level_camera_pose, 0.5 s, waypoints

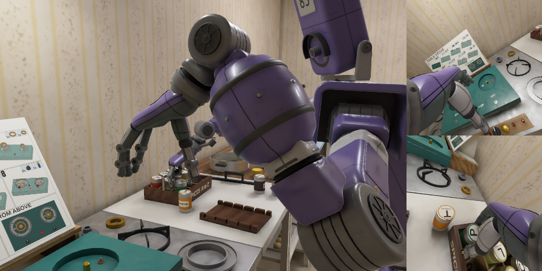R -87 378 1119, 0 100 0, -93 0 -38, 35, tips 15 12 124, 15 80 125, 7 44 65, -10 42 58. L -69 146 499, 0 100 0, 93 0 -36, 96, tips 15 12 123, 21 -106 124, 4 -106 125, -13 -107 122. Base. Camera 1292, 0 17 98, 100 1 0
R478594530500600500407500462035t500500500i500500500m500500500r500500500 L483537375500600500593500464096t500500500i500500500m500500500r500500500 B500500500

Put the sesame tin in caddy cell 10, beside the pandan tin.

R478593530500600500407500462038t500497500i500503500m500499509r500499507
